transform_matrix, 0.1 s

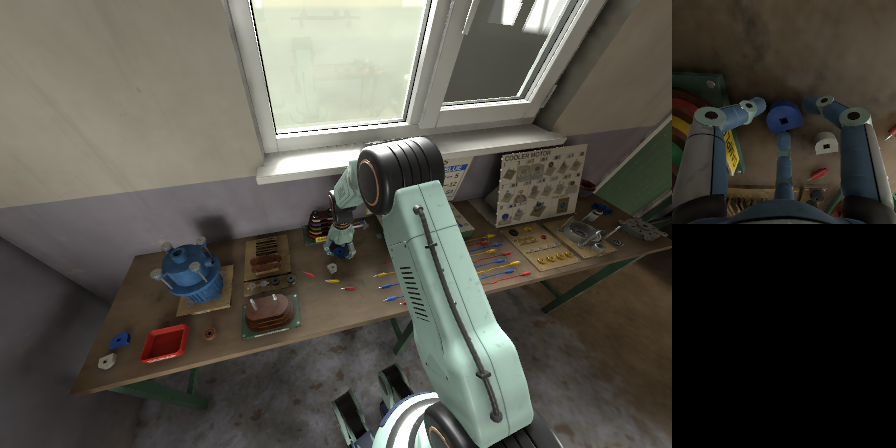R 517 -71 738, 1 0 -100, -77 64 -1, 48, tips 0 -32 147, 28 16 147, -28 16 147. Base. Head -26 46. Camera 52 175 1427, 63 -30 -72, -44 -90 0
matrix: -0.642 -0.767 0.007 0.517 -0.767 0.642 -0.004 -0.071 -0.002 -0.008 -1.000 0.738; gripper: 0.048; thumb: 0.000 -0.032 0.147; index: 0.028 0.016 0.147; middle: -0.028 0.016 0.147
base: 0.000 0.000 0.000
head: -0.451 0.800

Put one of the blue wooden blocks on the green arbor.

matrix: -0.642 -0.767 0.009 0.517 -0.767 0.642 -0.004 -0.071 -0.003 -0.009 -1.000 0.735; gripper: 0.040; thumb: 0.000 -0.027 0.147; index: 0.024 0.013 0.147; middle: -0.023 0.013 0.147
